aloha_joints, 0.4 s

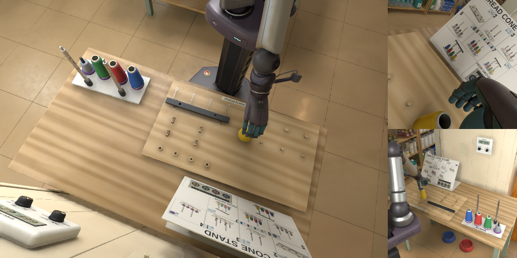R joints -56 27 -12 116 65 1 -58, 398 351 138, 0 0 -100, 77 64 0, 57, tips 15 11 124, 21 83 126, 4 83 125, -12 83 121, -27 85 110. Torso joints 754. Base. Camera 764 361 871, -27 -20 -94, -65 76 2
[-0.975, 0.472, -0.213, 2.021, 1.131, 0.025, -1.004, 0.59, 0.015, 0.011, 0.124, 0.021, 0.083, 0.126, 0.004, 0.083, 0.125, -0.012, 0.083, 0.121, -0.027, 0.085, 0.110, 0.754, 0.000, 0.000, 0.000]

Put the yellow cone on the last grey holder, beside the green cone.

[-0.596, 0.570, 0.231, 2.024, 1.026, -0.181, -1.023, 0.57, 0.015, 0.013, 0.124, 0.021, 0.081, 0.126, 0.004, 0.080, 0.125, -0.012, 0.081, 0.121, -0.027, 0.084, 0.110, 0.754, 0.000, 0.000, 0.000]
